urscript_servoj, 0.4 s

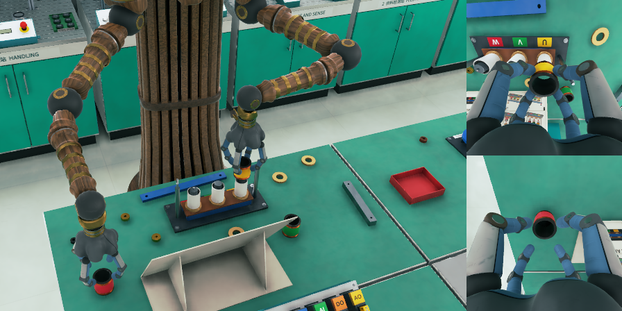R joints 41 78 -88 50 79 -84 -41, 854 -471 99, 0 0 -100, 64 77 0, 74, tips 0 -47 179, 47 0 179, 0 47 179, -47 0 179. L joints 35 89 -96 113 -93 85 -141, 601 64 200, 0 0 -100, -77 64 0, 55, tips 0 37 179, 38 0 178, 0 -37 178, -37 0 178. Torso joints 336. Base. Camera 1941 -467 1478, -71 26 -65, 30 95 6
servoj([0.7193, 1.3552, -1.5322, 0.8787, 1.3799, -1.4577, -0.7123]) # right
rq_move(159) # right
set_thumb([0.000, -0.047, 0.179]) # right
set_index([0.047, 0.000, 0.179]) # right
set_middle([0.000, 0.047, 0.179]) # right
set_ring([-0.047, 0.000, 0.179]) # right
servoj([0.6022, 1.5600, -1.6722, 1.9731, -1.6269, 1.4780, -2.4557]) # left
rq_move(183) # left
set_thumb([0.000, 0.037, 0.179]) # left
set_index([0.038, 0.000, 0.178]) # left
set_middle([0.000, -0.037, 0.178]) # left
set_ring([-0.037, 0.000, 0.178]) # left
set_torso([0.336])
set_base([0.000, 0.000, 0.0000])

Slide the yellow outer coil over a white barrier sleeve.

servoj([0.6037, 1.5537, -1.6818, 1.9721, -1.6364, 1.4717, -2.4574]) # left
rq_move(203) # left
set_thumb([0.000, 0.027, 0.174]) # left
set_index([0.024, 0.002, 0.173]) # left
set_middle([-0.001, -0.024, 0.173]) # left
set_ring([-0.023, 0.000, 0.172]) # left
set_base([0.000, 0.000, 0.0003])
